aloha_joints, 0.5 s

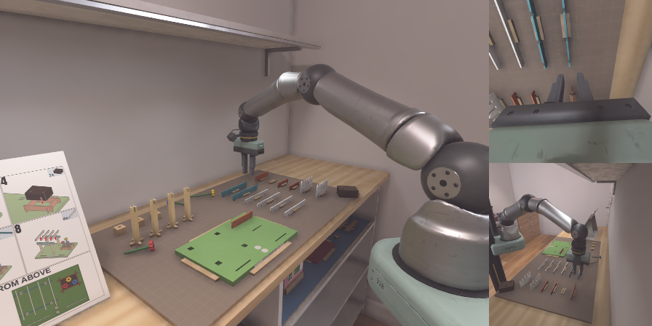R joints 72 63 3 49 -2 68 -112, 276 -662 869, 0 0 -100, 67 -74 0, 22. Torso joints 502. Base. Camera 458 388 1202, -15 -95 -27, -99 16 0
[1.250, 1.098, 0.047, 0.856, -0.042, 1.189, -1.948, 0.20, 0.502, 0.000, 0.000, 0.000]

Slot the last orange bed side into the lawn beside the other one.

[1.249, 1.093, 0.046, 0.864, -0.043, 1.185, -1.945, 0.20, 0.502, -0.062, -0.056, -0.002]
